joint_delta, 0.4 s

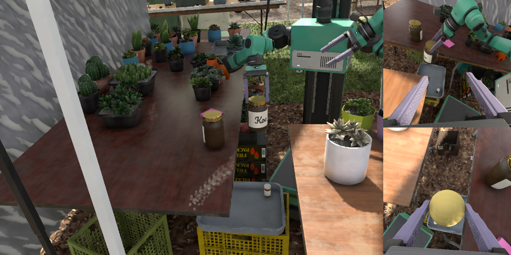R joints 49 50 -38 129 64 -96 -148, 488 -144 876, 41 21 -89, 46 -89 0, 70. L joints 38 61 -5 124 -66 83 2, 333 82 1026, 20 -78 -59, -83 -46 33, 80. Torso joints 608. Camera 1686 333 1443, -73 -50 -47, -52 85 -10

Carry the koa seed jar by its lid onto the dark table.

R591534531384560473458490 L498500502501500500499500
